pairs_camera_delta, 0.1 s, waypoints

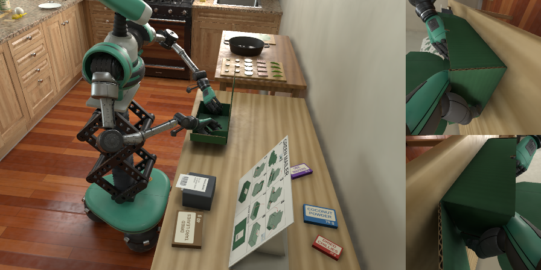R 59 14 1576, 72 66 21, 25 -52 82, 0, tips 14 37 124, 21 49 125, 3 50 124, -12 50 121, -28 86 110. L 79 -133 1781, 63 69 36, 14 -56 82, 9, tips 16 -35 124, 21 -58 124, 4 -59 124, -13 -58 121, -28 -58 109. Base. Camera 935, 5 -82 -57

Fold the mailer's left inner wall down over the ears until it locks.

R: position x=+1 y=+17 z=+8 rotation rx=-0.1 ry=+0.9 rz=-1.3 grip=+1 thumb thumb_x=+7 thumb_y=+37 thumb_z=-20 index index_x=-2 index_y=-20 index_z=-10 middle middle_x=+2 middle_y=-10 middle_z=-5 ring ring_x=+1 ring_y=-4 ring_z=-1 little little_x=+0 little_y=+1 little_z=+0 | L: position x=+2 y=+14 z=+14 rotation rx=-0.6 ry=+2.6 rz=-2.1 grip=-8 thumb thumb_x=-1 thumb_y=-3 thumb_z=-1 index index_x=+0 index_y=-1 index_z=+1 middle middle_x=+0 middle_y=-1 middle_z=+0 ring ring_x=+1 ring_y=-1 ring_z=+0 little little_x=+0 little_y=+0 little_z=+0 | base forward=+0 left=+0 turn_left=+0.0
